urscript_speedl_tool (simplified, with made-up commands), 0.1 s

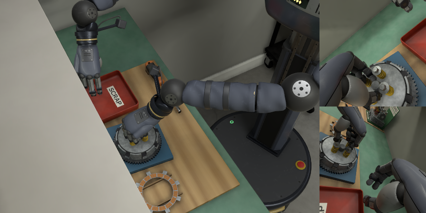R -192 959 736, 1 99 -10, 5 -10 -99, 20, tips 15 29 125, 24 64 126, 6 64 126, -10 40 66, -21 39 59. L -73 1024 614, -3 100 8, 94 0 35, 9, tips 15 -29 124, 15 -62 125, 6 -43 74, -10 -40 66, -21 -39 59. Base. Camera 1117, 0 82 57, 100 0 0

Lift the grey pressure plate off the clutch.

right: speedl(in_tool([0.000, 0.000, 0.000, 0.00, 0.00, 0.00]), a=5)
right: rq_move(204)
right: set_thumb([0.000, 0.000, 0.000])
right: set_index([0.000, 0.000, 0.000])
right: set_middle([0.000, 0.000, 0.000])
right: set_ring([0.000, 0.000, 0.000])
right: set_little([0.000, 0.000, 0.000])
left: speedl(in_tool([0.000, 0.000, 0.000, 0.00, 0.00, 0.00]), a=5)
left: rq_move(255)
left: set_thumb([0.000, 0.000, 0.000])
left: set_index([0.000, 0.000, 0.000])
left: set_middle([0.000, 0.000, -0.010])
left: set_ring([0.000, 0.000, 0.000])
left: set_little([0.000, 0.000, -0.010])
set_base([0.000, 0.000, 0.00])
